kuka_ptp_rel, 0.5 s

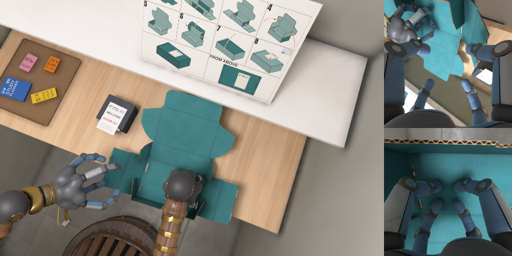R joints 41 7 -48 91 5 -96 -42, 577 -220 21, 0 0 -100, 64 77 0, 44, tips 0 -32 179, 30 1 179, 0 31 179, -31 0 179. L joints -34 -18 14 127 21 -68 -17, 523 17 204, 51 -49 -71, -57 43 -70, 101, tips 0 60 179, 60 0 179, 0 -60 179, -60 0 179. Torso joints 564. Base. Camera 573 -262 1134, 21 8 -97, 35 -94 0

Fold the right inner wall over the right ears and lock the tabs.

R: GRIP(49.6)
R: SET_index({index_x 2.3, index_y -1.6, index_z 0.6})
R: SET_ring({ring_x -1.3, ring_y -0.6, ring_z -0.1})
L: PTP_REL {A1 0.47, A2 9.11, A3 2.99, A4 -7.48, A5 2.75, A6 -11.34, A7 -2.45}
L: GRIP(80.5)
L: SET_thumb({thumb_x 0.0, thumb_y -11.8, thumb_z 0.1})
L: SET_index({index_x -9.6, index_y -0.6, index_z -0.7})
L: SET_middle({middle_x 0.0, middle_y 9.1, middle_z 0.1})
L: SET_ring({ring_x 9.0, ring_y 0.4, ring_z -0.2})
